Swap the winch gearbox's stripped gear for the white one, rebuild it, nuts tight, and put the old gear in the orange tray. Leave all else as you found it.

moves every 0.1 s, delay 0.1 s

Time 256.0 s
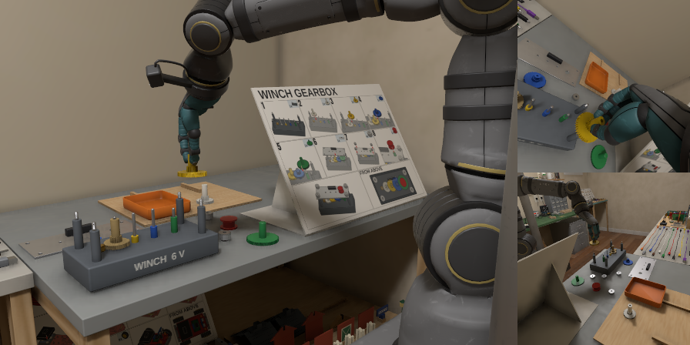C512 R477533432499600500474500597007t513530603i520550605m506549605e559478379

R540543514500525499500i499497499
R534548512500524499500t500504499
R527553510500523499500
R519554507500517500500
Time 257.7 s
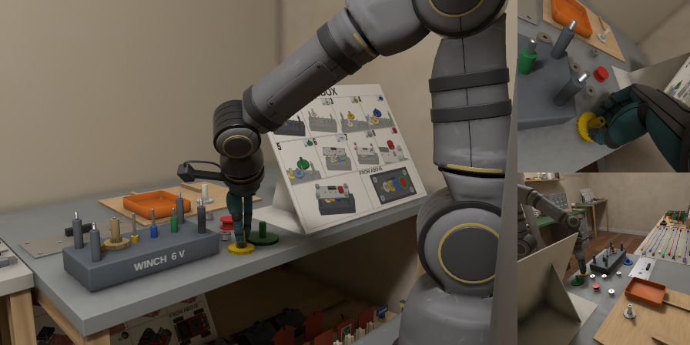C512 R491564437500600500511500599021t512522605i520556605m506556605e552479380

hold
Ri500501500
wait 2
R500494500
R500487500
R499474500500499500500
R497463499500497500500
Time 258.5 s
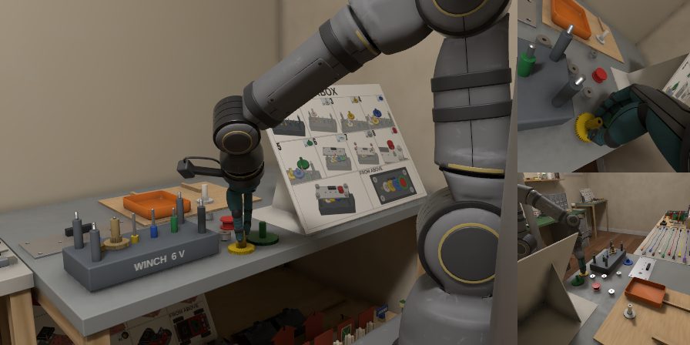C512 R491562437500600500511500599022t512522605i520557605m506556605e553479380

R489455496500490500500
R478453491500482500500
R463459486500475500500
R451468480500470500500
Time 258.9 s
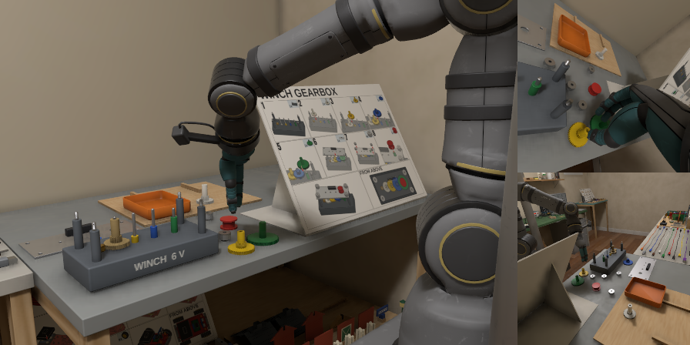C512 R485547435500600500495500600022t512522605i520557605m506556605e559478378

R442481476500468500500
R437491474500466500500
R435499474500466500500
R436505474500467500500
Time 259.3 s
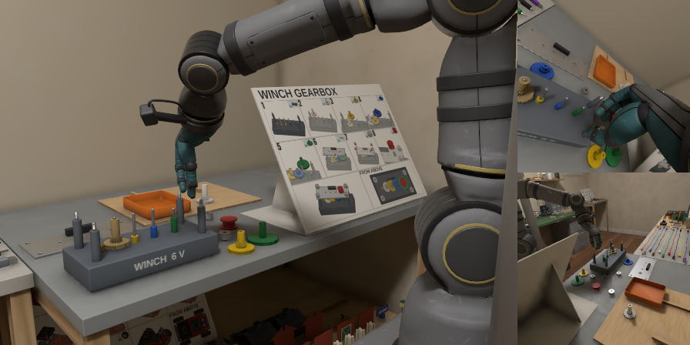C512 R469542428500600500465500594022t512522605i520557605m506556605e555478379

R441509476500471501500
R448511479500476501500
R461510485500485501500
R473508490500491501500
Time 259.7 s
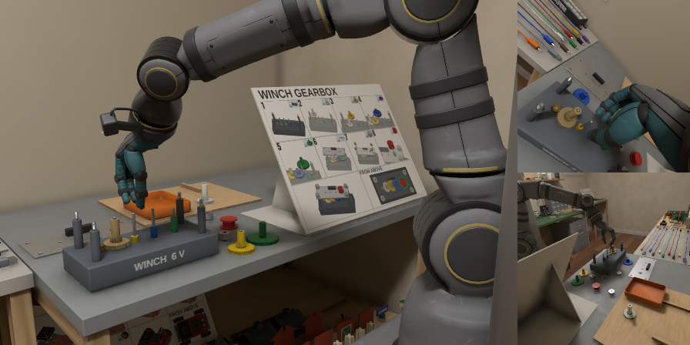C512 R451544420501600500437500578022t512522605i520557605m506556605e544480381

R485505494
hold
hold
hold
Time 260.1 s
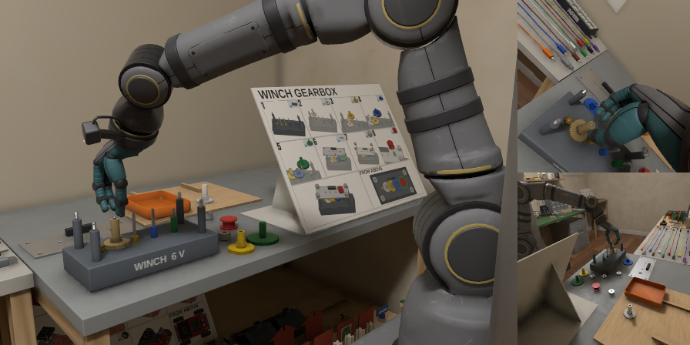C512 R445546417500600500433500575022t512522605i520557605m506556605e539481381

hold
R501503502
R501507502
R501512502
R501515501t501504500i500499501m500498501
R501515501i500497501m500497501
